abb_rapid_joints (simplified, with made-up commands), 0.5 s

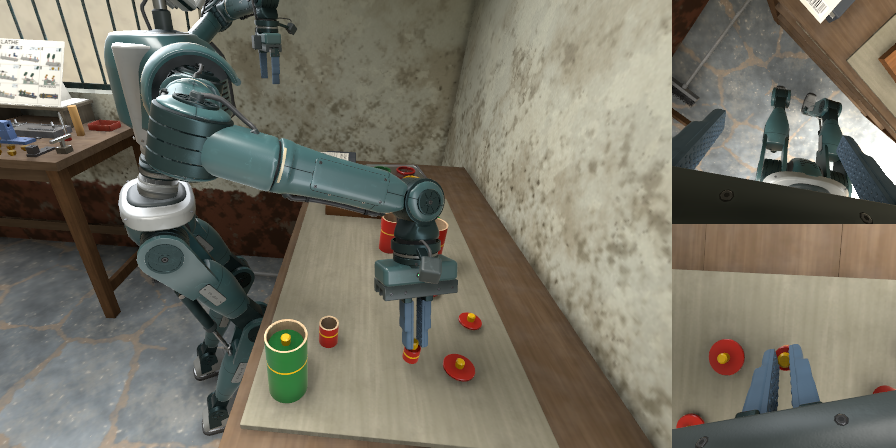R joints 73 102 -91 89 -108 74 -83, 263 -696 913, -10 -35 -93, -97 24 1, 12. L joints 128 48 -93 123 -55 97 -104, 313 163 1160, 0 0 -100, 0 -100 0, 110. Torso joints 409. Base. Camera -18 -962 1321, 40 76 -51, 90 -44 4
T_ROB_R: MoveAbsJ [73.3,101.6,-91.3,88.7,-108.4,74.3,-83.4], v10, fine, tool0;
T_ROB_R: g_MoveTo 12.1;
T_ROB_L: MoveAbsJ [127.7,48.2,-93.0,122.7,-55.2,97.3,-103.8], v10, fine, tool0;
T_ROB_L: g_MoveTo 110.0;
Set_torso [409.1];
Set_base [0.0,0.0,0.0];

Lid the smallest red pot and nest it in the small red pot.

T_ROB_R: MoveAbsJ [77.2,114.8,-90.2,113.3,-109.9,85.9,-66.4], v300, fine, tool0;
T_ROB_R: g_MoveTo 0.1;
T_ROB_L: MoveAbsJ [127.5,48.3,-93.2,123.0,-55.5,97.0,-103.7], v10, fine, tool0;
Set_torso [411.7];
Set_base [0.0,0.1,0.0];
